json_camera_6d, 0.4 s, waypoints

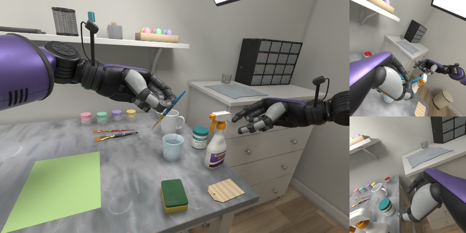R 280 31 742, -86 45 24, 6 -38 92, 49, tips 26 30 218, 26 133 219, 11 76 130, -17 70 116, -38 68 105. L -6 -37 574, 81 58 -5, -29 33 -90, 0, tips 29 -68 196, 32 -94 198, 11 -79 112, -18 -75 100, -38 -73 91. Camera 435, 6 -92 -39
{"right": {"position": [0.280, 0.031, 0.742], "rotation": [-0.510, -0.804, -0.305, 0.055, -0.385, 0.921], "gripper": 0.049, "thumb": [0.026, 0.030, 0.218], "index": [0.026, 0.133, 0.219], "middle": [0.011, 0.076, 0.130], "ring": [-0.017, 0.070, 0.116], "little": [-0.038, 0.068, 0.105]}, "left": {"position": [-0.006, -0.037, 0.574], "rotation": [0.512, -0.743, -0.432, -0.286, 0.326, -0.901], "gripper": 0.000, "thumb": [0.029, -0.068, 0.196], "index": [0.032, -0.094, 0.198], "middle": [0.011, -0.079, 0.112], "ring": [-0.018, -0.075, 0.100], "little": [-0.038, -0.073, 0.091]}}

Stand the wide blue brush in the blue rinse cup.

{"right": {"position": [0.279, 0.031, 0.742], "rotation": [-0.510, -0.804, -0.306, 0.054, -0.385, 0.921], "gripper": 0.048, "thumb": [0.027, 0.030, 0.218], "index": [0.026, 0.133, 0.219], "middle": [0.011, 0.076, 0.130], "ring": [-0.017, 0.070, 0.116], "little": [-0.037, 0.068, 0.105]}, "left": {"position": [0.021, -0.055, 0.610], "rotation": [0.334, -0.895, -0.295, -0.147, 0.259, -0.955], "gripper": 0.000, "thumb": [0.029, -0.072, 0.194], "index": [0.033, -0.090, 0.196], "middle": [0.011, -0.079, 0.112], "ring": [-0.018, -0.075, 0.100], "little": [-0.037, -0.073, 0.091]}}
